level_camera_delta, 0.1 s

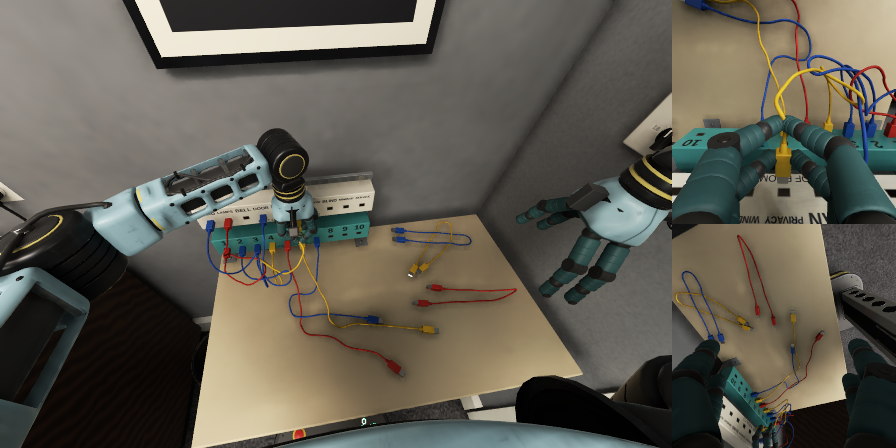R 324 327 211, -17 98 3, -20 -1 -98, 112, tips 19 -66 131, 19 66 131, -19 66 131, -19 -66 131. L -88 469 359, 0 100 4, -99 0 -15, 0, tips 18 4 131, 19 -6 131, -19 -13 131, -19 12 130. Base. Camera 1448, 0 77 63, 100 0 0

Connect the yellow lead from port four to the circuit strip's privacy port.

R500500500500500500500t500500500i500500500m500500500r500500500 L498502509504497500500t500473481i500539469m500538473r500462474 B500500500
